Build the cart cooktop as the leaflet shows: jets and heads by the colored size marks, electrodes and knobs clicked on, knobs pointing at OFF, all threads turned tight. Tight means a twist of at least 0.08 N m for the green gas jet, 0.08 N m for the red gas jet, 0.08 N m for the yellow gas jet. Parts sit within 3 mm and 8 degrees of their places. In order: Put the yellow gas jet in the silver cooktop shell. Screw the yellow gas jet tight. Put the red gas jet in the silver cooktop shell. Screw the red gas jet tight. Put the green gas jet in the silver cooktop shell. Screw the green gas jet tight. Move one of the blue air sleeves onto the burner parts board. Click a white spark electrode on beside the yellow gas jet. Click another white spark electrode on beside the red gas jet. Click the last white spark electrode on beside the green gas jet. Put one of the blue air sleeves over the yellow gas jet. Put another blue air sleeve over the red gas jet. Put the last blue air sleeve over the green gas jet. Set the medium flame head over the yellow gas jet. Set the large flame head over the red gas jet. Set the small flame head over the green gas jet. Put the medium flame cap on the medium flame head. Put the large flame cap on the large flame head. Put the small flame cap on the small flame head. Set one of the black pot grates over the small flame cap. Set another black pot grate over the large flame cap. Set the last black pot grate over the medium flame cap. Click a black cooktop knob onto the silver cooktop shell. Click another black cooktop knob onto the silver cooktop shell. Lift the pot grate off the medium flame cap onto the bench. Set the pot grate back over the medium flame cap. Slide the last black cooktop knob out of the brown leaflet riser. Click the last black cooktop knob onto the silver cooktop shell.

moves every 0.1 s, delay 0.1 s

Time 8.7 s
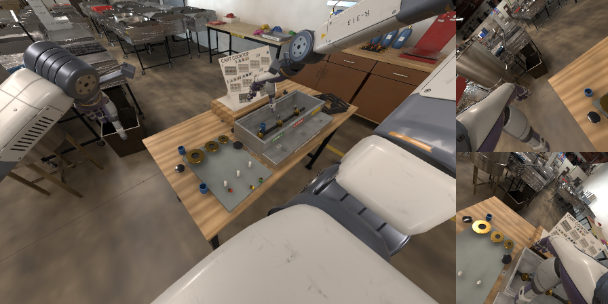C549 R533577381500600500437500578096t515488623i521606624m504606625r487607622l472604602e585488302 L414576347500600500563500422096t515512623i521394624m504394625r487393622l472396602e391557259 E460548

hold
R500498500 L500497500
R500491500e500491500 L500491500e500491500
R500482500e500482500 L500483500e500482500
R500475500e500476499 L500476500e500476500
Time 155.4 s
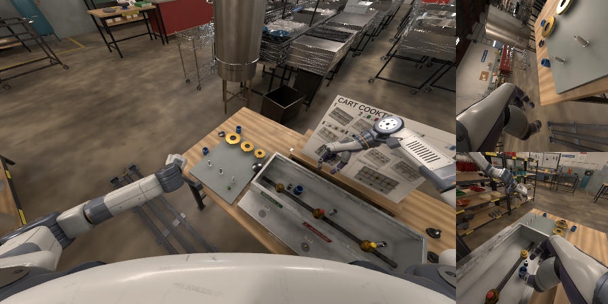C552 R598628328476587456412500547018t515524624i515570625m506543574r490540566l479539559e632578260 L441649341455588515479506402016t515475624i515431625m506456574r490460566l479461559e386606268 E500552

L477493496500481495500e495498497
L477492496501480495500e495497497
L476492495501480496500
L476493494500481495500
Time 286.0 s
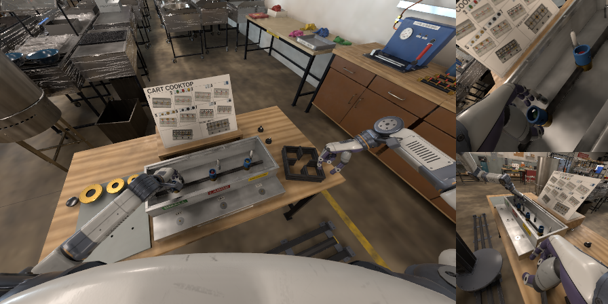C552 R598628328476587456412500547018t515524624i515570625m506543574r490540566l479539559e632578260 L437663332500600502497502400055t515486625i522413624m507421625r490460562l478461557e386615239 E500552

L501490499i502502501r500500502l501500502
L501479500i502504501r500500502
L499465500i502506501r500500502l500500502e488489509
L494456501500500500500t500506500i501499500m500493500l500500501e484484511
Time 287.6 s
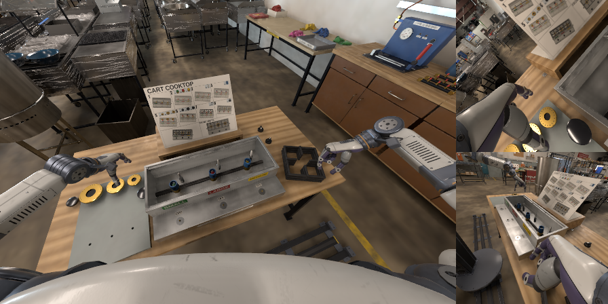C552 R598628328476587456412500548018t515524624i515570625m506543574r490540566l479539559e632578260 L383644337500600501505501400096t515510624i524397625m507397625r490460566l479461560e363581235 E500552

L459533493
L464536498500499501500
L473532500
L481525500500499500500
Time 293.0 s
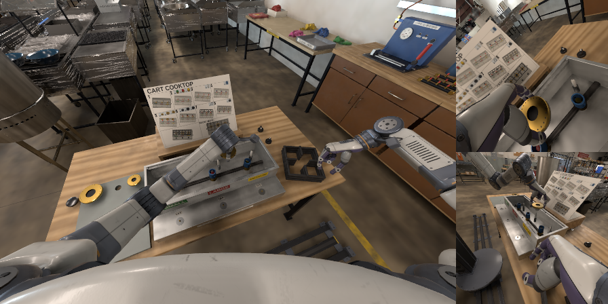C552 R598628328477587456412500547018t515524624i515570625m506543574r490540566l479539559e632578260 L501636358500600499505499400073t515497624i524409626m507409625r490457556l478458550e436617291 E500552

L551512509e538487512
L544523507e524483515
L532529506e512482517
L518530504e503487513
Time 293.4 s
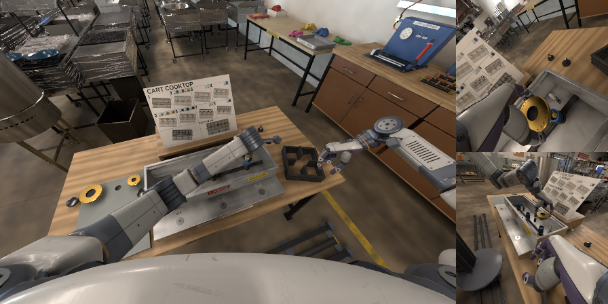C552 R598628328476587456412500547018t515524624i515570625m506543574r490540566l479539559e632578260 L522642361499600499504499400073t515497624i524409626m507409625r490457556l478458550e452612296 E500552

L507523502e498492508
L501513500e496496504
hold
hold
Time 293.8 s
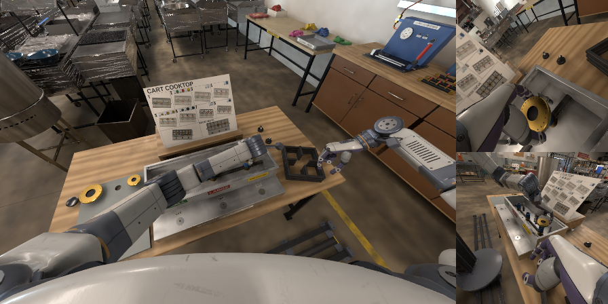C552 R598628328476587456412500547018t515524624i515570625m506543574r490540566l479539559e632578260 L527652362500600499504499400073t515497624i524409626m507409625r490457556l478458550e453608300 E500552

hold
hold
L500500499500500501500
L500501499e499496504
L500502499e497494506
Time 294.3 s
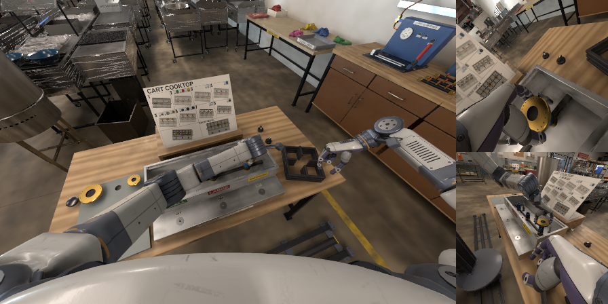C552 R598628328476587456412500547018t515524624i515570625m506543574r490540566l479539559e632578260 L527652362499600499504499400073t515497624i524409626m507409625r490457556l478458550e453608300 E500552

L499502500e497494506
L499504500e498496504
L500505500e499497503
L500505500e499497502
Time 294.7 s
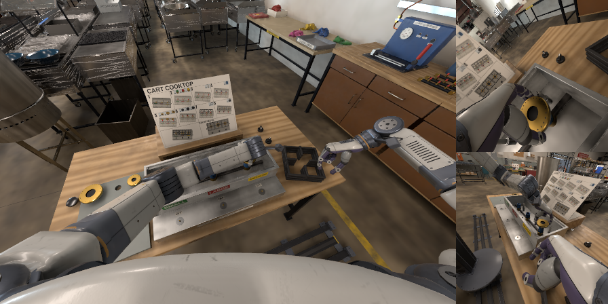C552 R598628328476587456412500547018t515524624i515570625m506543574r490540566l479539559e632578260 L527654362499600499504499400073t515497624i524409626m507409625r490457556l478458550e452606302 E500552

L500504499e499497502
L500505499e499498502
L500505500e500498502
L500502500
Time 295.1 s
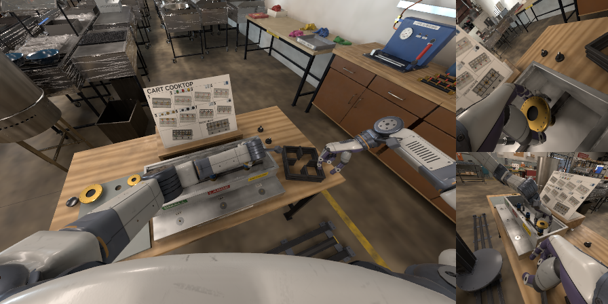C552 R598628328476587456412500547018t515524624i515570625m506543574r490540566l479539559e632578260 L527656362499600499504499400073t515497624i524409626m507409625r490457556l478458550e451605303 E500552

hold
Lt502481500i500508500m499508500
hold
L500502500t501486500i500506500m499506500
Lt500495500i500502500m500502500
L500501500t500501500i500499500m501499500e499495505
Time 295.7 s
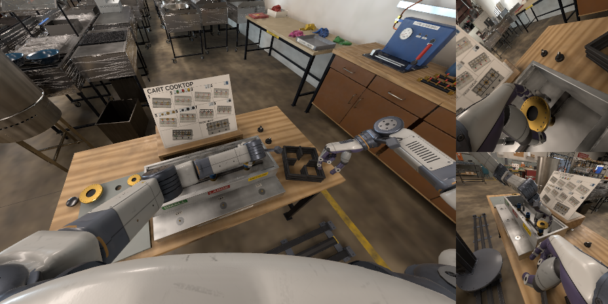C552 R598628328476587456412500547018t515524624i515570625m506543574r490540566l479539559e632578260 L527656362499600499504500400073t515497624i524409625m506409625r490457556l478458550e451605303 E500552

Lt500503500i500497500m501497500
Lt500505500i500495500m500495500
L500500500t500510500i499493501m500490500r500502504l500501503
Lt500508500i500493500m500492500r500501503
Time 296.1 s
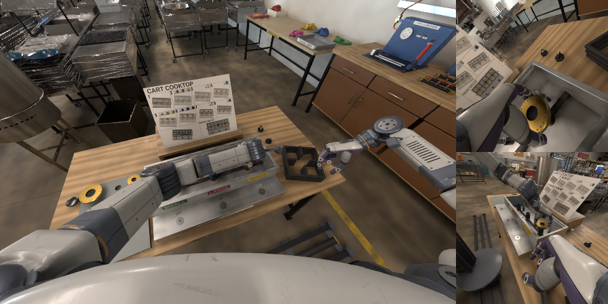C552 R598628328476587456412500547018t515524624i515570625m506543574r490540566l479539559e632578260 L527657362499600499504499400080t515501624i524406625m507406625r490457556l478458550e451603304 E500552

Lt500504500m500496500r500502507l501502506
Lr500501504l501501503
Ll500500502
Lr500500502l500500502
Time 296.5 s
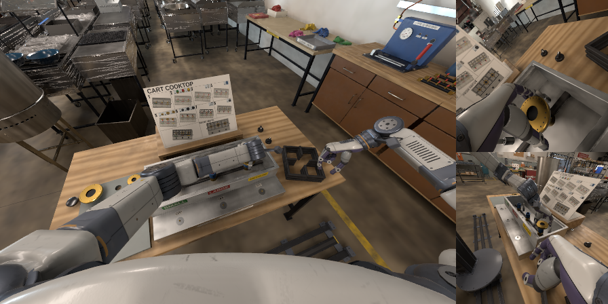C552 R598628328476587456412500547018t515524624i515570625m506543574r490540566l479539559e632578260 L527656362499600499504499400094t515508624i524399625m507399625r490459562l478460556e451603304 E500552

L500498500r500500502
L499489500r500500502
L496479500500501500500r500500502l500500502
L486469498500504500500
L475464497500507501500
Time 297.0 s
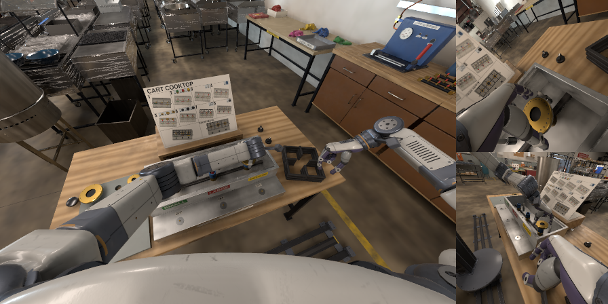C552 R598628328476587456412500547018t515524624i515570625m506543574r490540566l479539559e632578260 L526652362499600499503499400094t515508624i524399625m507399625r490459564l478460558e450602305 E500552

L466461497499508500500r500501501l501500501
L460461500499510500500t500505499i500495499m500495500e454485506
L455468507500512500500e449483503
L452478515500515500500e448483499
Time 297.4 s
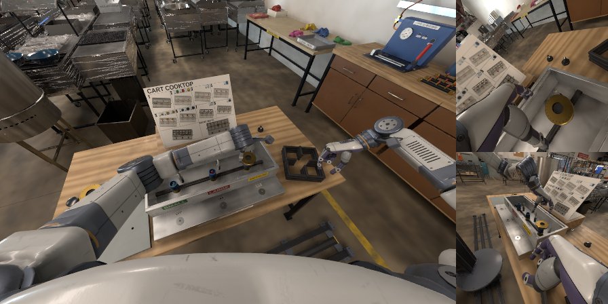C552 R598628328476587456412500548018t515524624i515570625m506543574r490540566l479539559e632578260 L514637361499600499492499400096t515508624i524398625m507398625r490460566l479461560e434598308 E500552

L450489522499516500500e451485494
L450496525499517500500e456485492
L449499526500517500500
L448500523500517500500
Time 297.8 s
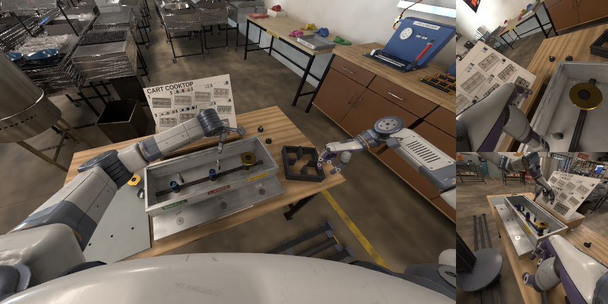C552 R598628328476587456412500548018t515524624i515570625m506543574r490540566l479539559e632578260 L496631368498600500473499404096t515512623i524394624m507394625r490460566l479461560e414592307 E500552

L447499517500517500500
L445499509500518499500
L444500498500518499500
L445500488500517500500
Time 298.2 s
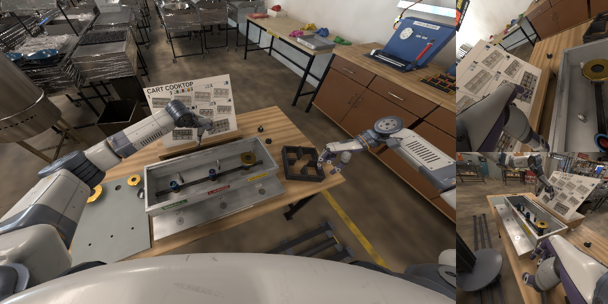C552 R598628328476587456412500548018t515524624i515570625m506543574r490540566l479539559e632578260 L475631377498600500450499413096t515512623i524394624m507394625r490460566l479461560e398586301 E500552

L448501477500516500500
L452500470500516500500
L455501466500515500500
L456500464499514500500
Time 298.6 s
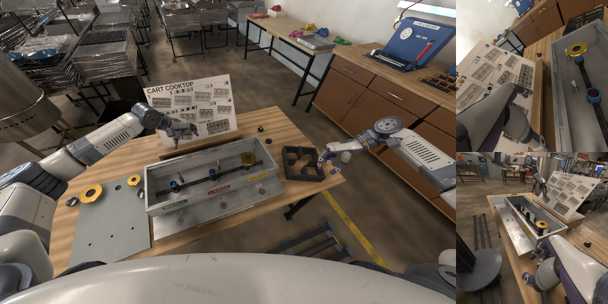C552 R598628328476587456412500548018t515524624i515570625m506543574r490540566l479539559e632578260 L450631369499600501429500430096t515512623i524394624m507394625r490460566l479461560e382582289 E500552

L457501463499514500500e470482463
L458502464499514500500
L460508469499513500500
L464514476499511500500
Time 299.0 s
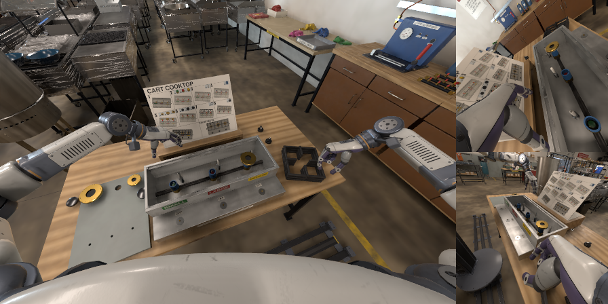C552 R598628328476587456412500548018t515524624i515570625m506543574r490540566l479539559e632578260 L432630355499600501416500445096t515512623i524394624m507394625r490460566l479461560e370576273 E500552

L472518486499508500500
L481518494499505500500
L491512499
hold
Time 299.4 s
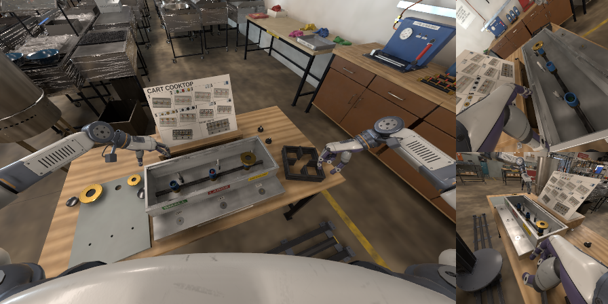C552 R598628328476587456412500548018t515524624i515570625m506543574r490540566l479539559e632578260 L420637348499600500410500456096t515512623i524394624m507394625r490460566l479461560e366574266 E500552

hold
hold
B499503500
B496513500
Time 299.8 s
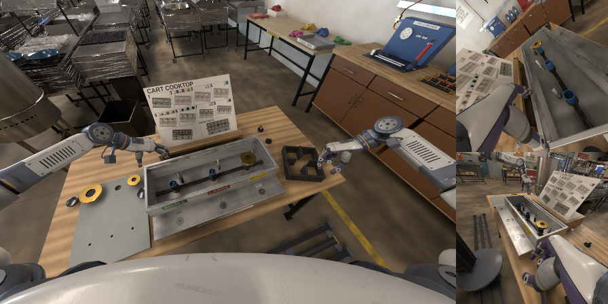C552 R598628328476587456412500547018t515524624i515570625m506543574r490540566l479539559e632578260 L419638348499600500410500456096t515512623i524394624m507394625r490460566l479461560e366575266 E500552

B491527500
B485540500
B482550500
B480556501
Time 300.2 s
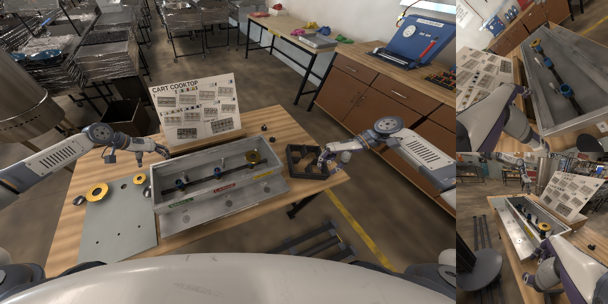C552 R597629328476586456412500547018t515524624i515570625m506543574r490540566l479539559e631578259 L419638348499600500410499456096t515512623i524394624m507394625r490460566l479461560e365575265 E500552

B479558501
B480556500
B482550500
B485541500
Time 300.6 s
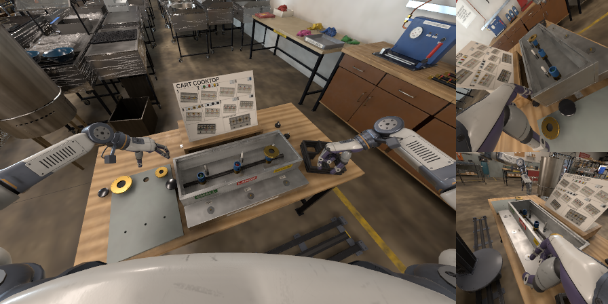C552 R598628328477587456412500547018t515524624i515570625m506543574r490540566l479539559e633578260 L420638348499600500410500456096t515512623i524394624m507394625r490460566l479461560e367575267 E500552

B490530500
B495515500
hold
hold
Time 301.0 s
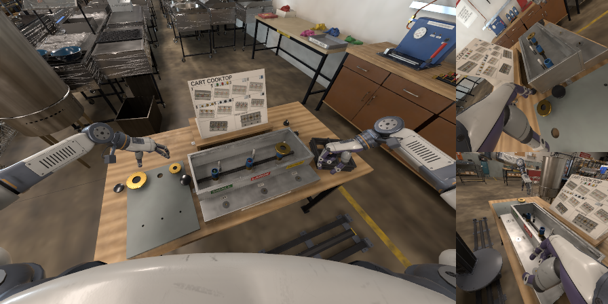C552 R599628328477587456412500547018t515524624i515570625m506543574r490540566l479539559e634578261 L420638348500600500410500456096t515512623i524394624m507394625r490460566l479461560e368575267 E500552

hold
hold
hold
hold
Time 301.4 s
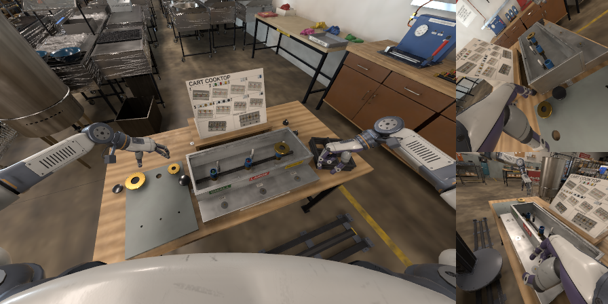C552 R598628328476587456412500547018t515524624i515570625m506543574r490540566l479539559e631578260 L419638348499600500410499456096t515512623i524394624m507394625r490460566l479461560e365575266 E500552

hold
hold
hold
hold
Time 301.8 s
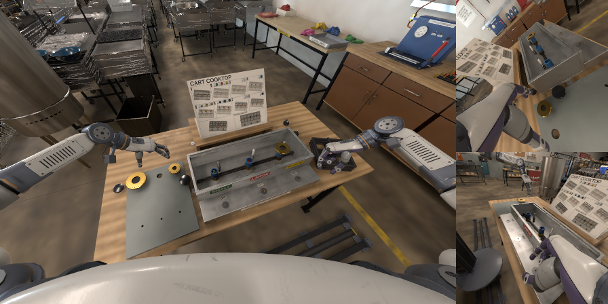C552 R598628328477587456412500547018t515524624i515570625m506543574r490540566l479539559e632578260 L419638348499600500410500456096t515512623i524394624m507394625r490460566l479461560e366575266 E500552

L496503499500501500500
L491506499500502500500
L484511498500505500500
L477516497500508500500
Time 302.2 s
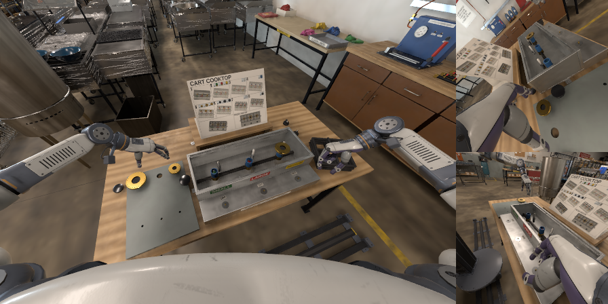C552 R598628328476587456412500547018t515524624i515570625m506543574r490540566l479539559e632578260 L418639348499600500410499457096t515512623i524394624m507394625r490460566l479461560e366575266 E500552

L468523496500511500500
L460528495500512500500
L456530494500513500500
L457530494500514500500
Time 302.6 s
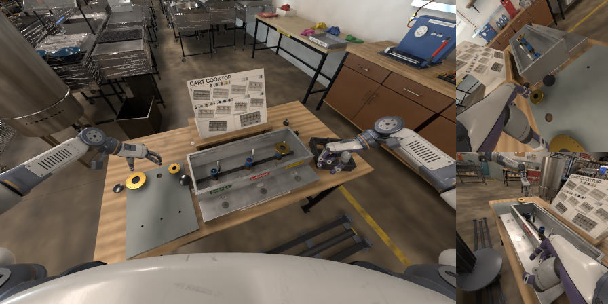C552 R598628328476587456412500547018t515524624i515570625m506543574r490540566l479539559e632578260 L407646347499600500405500468096t515512623i524394624m507394625r490460566l479461560e367578266 E500552

L460528495500513500500
L466525496499511500500
L473519497499509500500
L482513498500506501500
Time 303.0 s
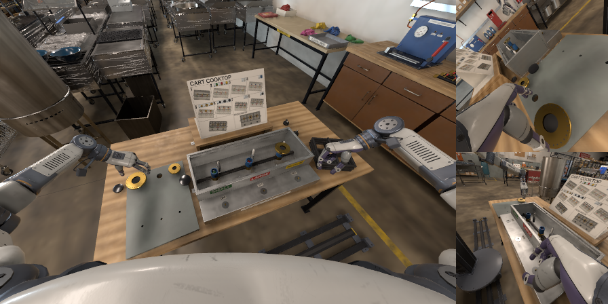C552 R598628328476587456412500547018t515524624i515570625m506543574r490540566l479539559e632578260 L389659345501600500401501488096t515512623i524394624m507394625r490460566l479461560e371583270 E500552

L491506499
L497502499500501501500
hold
hold
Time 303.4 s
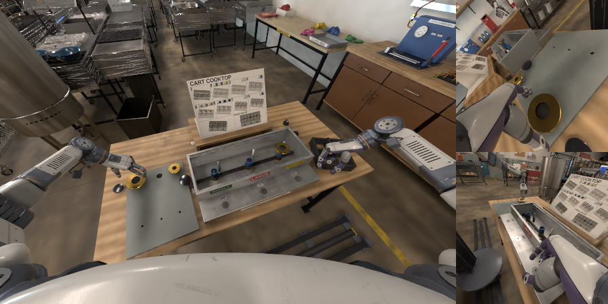C552 R598628328476587456412500547018t515524624i515570625m506543574r490540566l479539559e632578260 L384663344500600500400500493096t515512623i524394624m507394625r490460566l479461560e373585273 E500552

L503505497
L505510494
L506514493
L504515495t500490501i500505501m500505500
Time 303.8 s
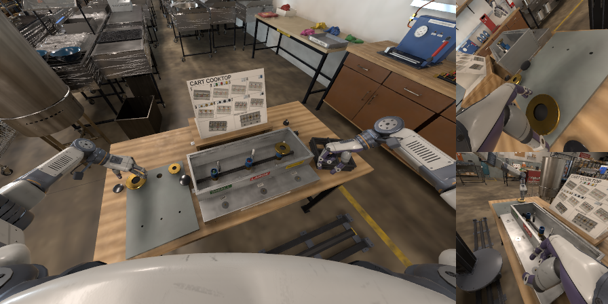C552 R598628328476587456412500547018t515524624i515570625m506543574r490540566l479539559e632578260 L385665343500600500400500494096t515512623i524394624m507394625r490460566l479461560e373586272 E500552

L503515497e503504503
L501513500i500507501m500505500
L500508501t500499500i500506500m500505500
Li500501500m500505500
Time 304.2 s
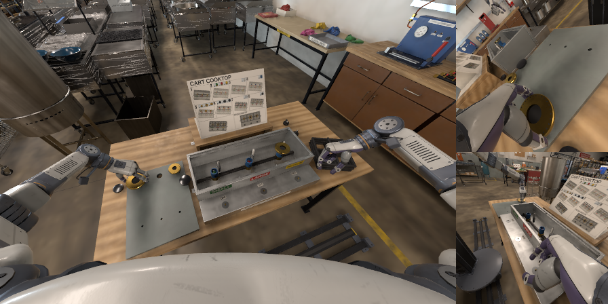C552 R598628328476587456412500547018t515524624i515570625m506543574r490540566l479539559e632578260 L386671342500600500400500493091t515505624i524399625m506399625r490460566l479461560e374588273 E500552

Lt500495501i500502501m500501500
Lt500485502i499505502m500503501r500500499l500500499
Lt501476502i499510502m500507501r500500497l500500497
Lt501472501i499514502m500511500
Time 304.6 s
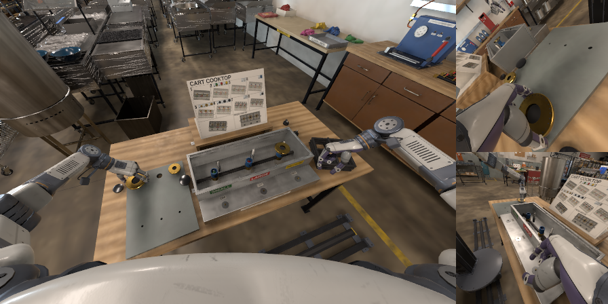C552 R598628328476587456412500547018t515524624i515570625m506543574r490540566l479539559e632578260 L386671342500600500400500493091t515505624i524399625m506400625r490460566l479461560e375588273 E500552

L501499500r500500497
L501490500m500511500r500500497l501499498
L502479500l501499498
L509466502r500500497l501499498
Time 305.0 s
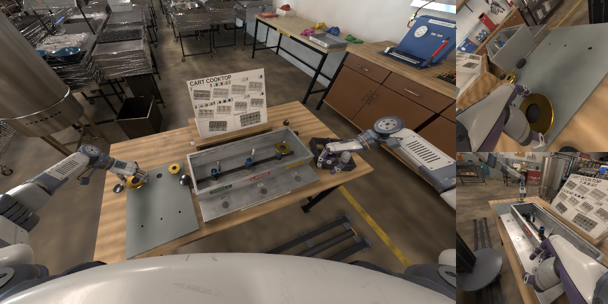C552 R598628328476587456412500547018t515524624i515570625m506543574r490540566l479539559e632578260 L386670341499600500400499494088t515503624i524400625m506400625r490460562l479460557e374588272 E500552

L519457503r500500497l500500498
L529452505
L534454506r500499497l500500498
L538457507
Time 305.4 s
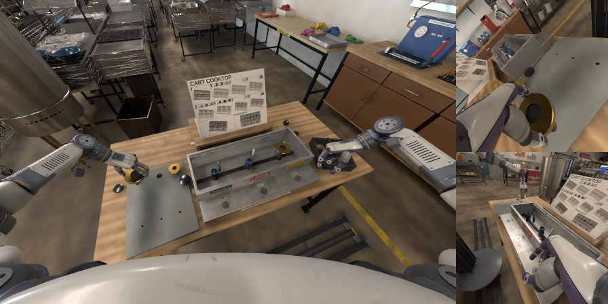C552 R598628328476587456412500547018t515524624i515570625m506543574r490540566l479539559e632578260 L393655343499600500400499494088t515503624i524400625m506400625r490460559l479460554e369581268 E500552

L541461507e497487505
L546469507r499499499l500499498
L551476508
L554485509
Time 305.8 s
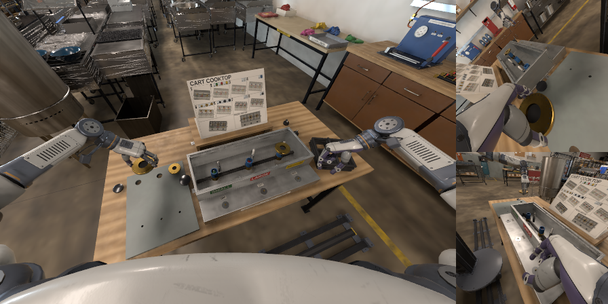C552 R598628328476587456412500547018t515524624i515570625m506543574r490540566l479539559e632578260 L407641345499600500400499494088t515503624i524400625m506400625r490459557l479459552e368576270 E500552

L555492510500501499500r500498499
L556497509
L556498509
L556498509e520509525
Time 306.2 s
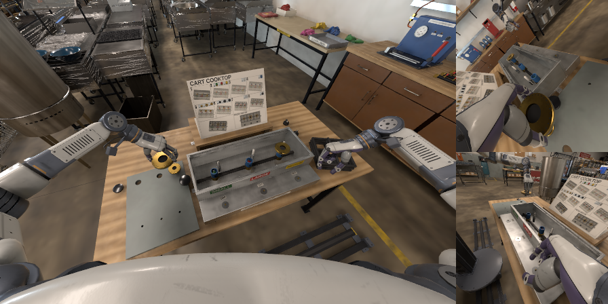C552 R598628328477587456412500547018t515524624i515570625m506543574r490540566l479539559e632578260 L432636348500600500400500494088t515503624i524400625m506400625r490457556l478458551e374580278 E500552

L556498509e523508527
L556498509e526508528
L556498509e529509528
L556498509e531508528
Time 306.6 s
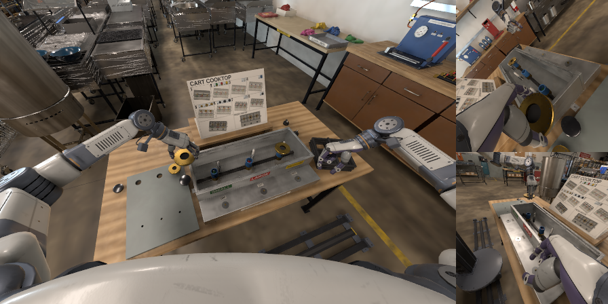C552 R598628328477587456412500547018t515524624i515570625m506543574r490540566l479539559e632578260 L456636352500600499400500494088t515503624i524400625m506400625r490457556l478458551e384585289 E500552

L556499508500501500500e533507527
L556498509
L556498509
L555498509
